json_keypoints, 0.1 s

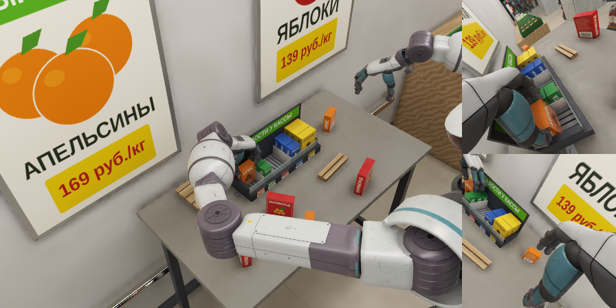R 598 -453 272, 0 0 -100, 96 29 0, 97, tips 21 -1 153, 34 117 155, 9 117 155. L 778 56 111, 1 -4 -100, -2 100 -5, 67, tips 21 -13 153, 34 -100 155, 9 -101 155. Base. Camera -105 829 1338, 55 -44 -70, -66 -75 -5
{"right": {"points": [598.2, -453.4, 391.8, 542.0, -470.2, 271.8, 654.3, -436.6, 271.8], "thumb": [21.4, -0.9, 153.2], "index": [34.1, 116.7, 154.9], "middle": [8.7, 116.7, 154.9]}, "left": {"points": [777.0, 61.4, 231.1, 777.1, 99.5, 109.2, 778.9, 12.5, 113.2], "thumb": [21.0, -12.9, 153.3], "index": [33.8, -100.2, 154.5], "middle": [9.3, -100.6, 154.9]}, "base": [0.0, 0.0, 0.000]}

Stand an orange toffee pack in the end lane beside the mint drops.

{"right": {"points": [598.0, -453.6, 392.0, 541.9, -470.4, 272.0, 654.2, -436.8, 272.1], "thumb": [21.5, -0.8, 153.2], "index": [34.0, 117.6, 154.8], "middle": [8.7, 116.8, 154.9]}, "left": {"points": [775.8, 61.5, 240.0, 775.9, 104.8, 118.0, 777.9, 7.3, 122.4], "thumb": [21.0, -7.0, 153.3], "index": [33.8, -107.7, 154.5], "middle": [9.3, -108.1, 154.9]}}
